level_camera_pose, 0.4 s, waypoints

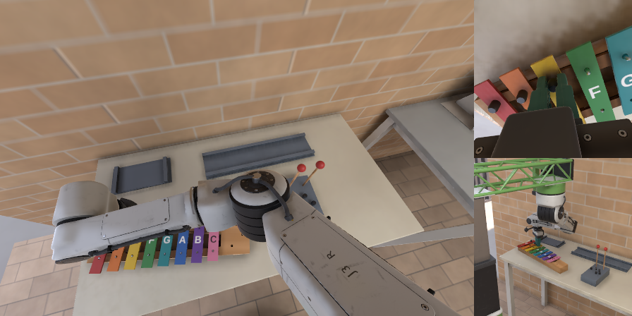R -300 572 102, 0 100 0, 97 0 -25, 13. Base. Camera 1421, 0 86 51, 100 0 0
R425643275500600500597500475013 B500500500

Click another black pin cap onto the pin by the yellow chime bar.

R425643276500600499597500475028 B500499500
